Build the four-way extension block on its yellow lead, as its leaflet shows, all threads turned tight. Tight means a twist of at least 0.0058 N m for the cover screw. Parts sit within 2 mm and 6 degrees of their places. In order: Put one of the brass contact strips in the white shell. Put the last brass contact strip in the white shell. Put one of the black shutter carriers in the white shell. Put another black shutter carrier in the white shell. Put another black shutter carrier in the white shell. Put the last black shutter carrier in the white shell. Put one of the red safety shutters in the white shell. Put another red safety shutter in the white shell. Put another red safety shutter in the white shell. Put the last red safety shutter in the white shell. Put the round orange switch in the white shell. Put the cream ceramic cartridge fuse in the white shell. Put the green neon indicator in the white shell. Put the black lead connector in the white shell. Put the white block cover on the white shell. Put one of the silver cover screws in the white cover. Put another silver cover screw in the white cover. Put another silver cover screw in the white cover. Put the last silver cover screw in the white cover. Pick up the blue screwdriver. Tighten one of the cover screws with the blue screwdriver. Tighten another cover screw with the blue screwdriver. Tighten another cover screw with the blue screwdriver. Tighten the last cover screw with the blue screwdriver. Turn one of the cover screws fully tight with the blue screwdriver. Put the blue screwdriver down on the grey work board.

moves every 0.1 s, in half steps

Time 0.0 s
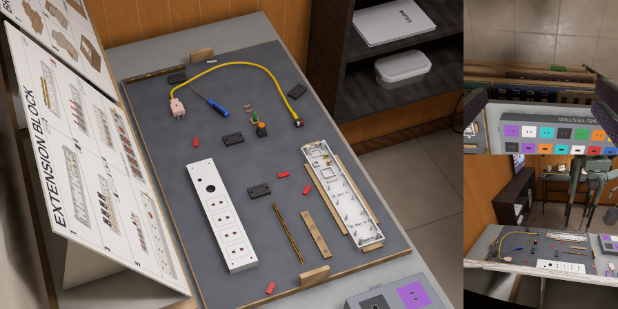C550 R639724392500600500540500408120e724685372

hold
Re494514491
Re486534478
Re478546472
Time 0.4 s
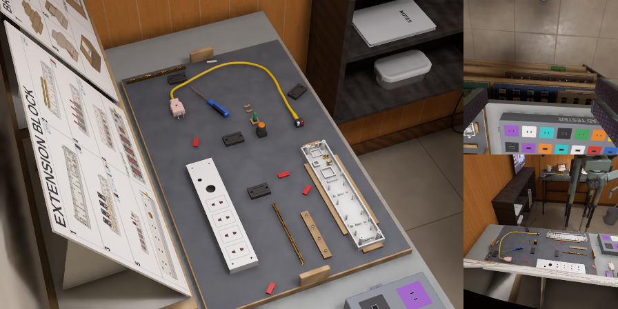C550 R639724392500600500540500408120e723688370

Re481538477
hold
hold
hold
B502498498
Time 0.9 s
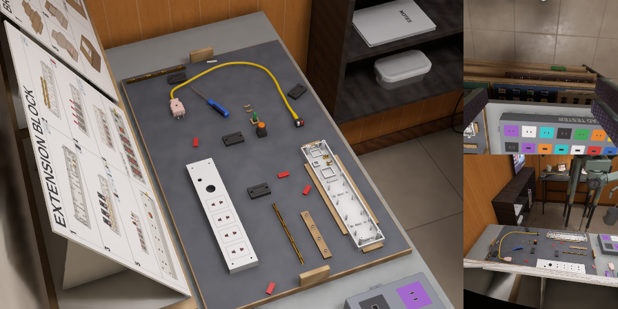C550 R639724392500600500540500408120e720693367

B506494494
B513488487
B520482480
B527476474
